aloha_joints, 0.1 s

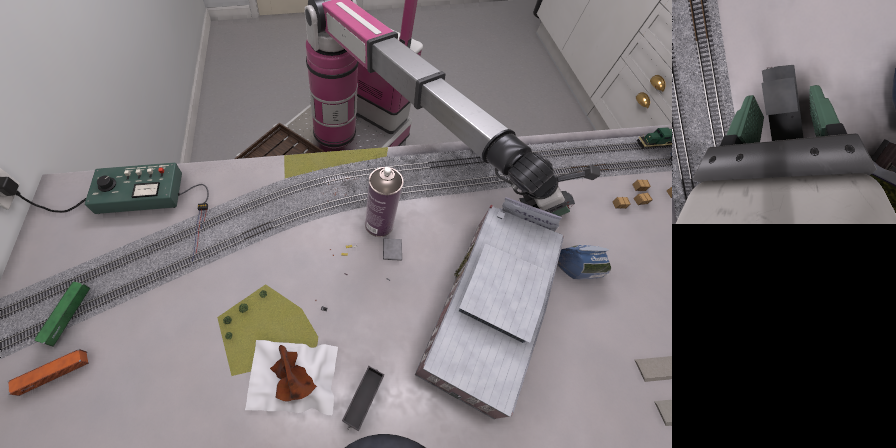R joints -66 99 242 256 40 -84 110, 262 1024 41, -50 46 -74, 68 73 0, 59. Camera 1014 952 832, -38 -34 -86, -64 76 -2
[-1.156, 1.725, 0.242, 0.256, 0.697, -1.466, 1.923, 0.62]

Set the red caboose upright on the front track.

[-1.156, 1.725, 0.242, 0.256, 0.697, -1.467, 1.923, 0.62]
